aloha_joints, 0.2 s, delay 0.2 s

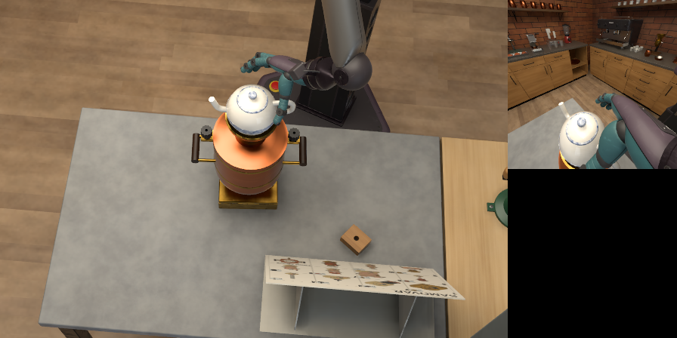R joints 1 46 30 101 115 -82 22, 516 -4 1208, 47 -34 -82, -60 -80 -2, 96, tips 15 -24 116, 21 118 117, 4 119 118, -13 119 114, -28 114 95. Torso joints 976. Base. Camera 1280 304 2571, -40 -16 -90, -44 90 3
[0.018, 0.811, 0.518, 1.757, 2.008, -1.429, 0.386, 1.00, 0.015, -0.024, 0.116, 0.021, 0.118, 0.117, 0.004, 0.119, 0.118, -0.013, 0.119, 0.114, -0.028, 0.114, 0.095, 0.976, 0.000, 0.000, 0.000]

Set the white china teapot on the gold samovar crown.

[-0.002, 0.643, 0.596, 1.834, 2.134, -1.521, 0.371, 1.00, 0.015, -0.024, 0.116, 0.021, 0.118, 0.116, 0.004, 0.120, 0.117, -0.013, 0.119, 0.114, -0.028, 0.115, 0.095, 0.976, 0.000, 0.000, 0.000]
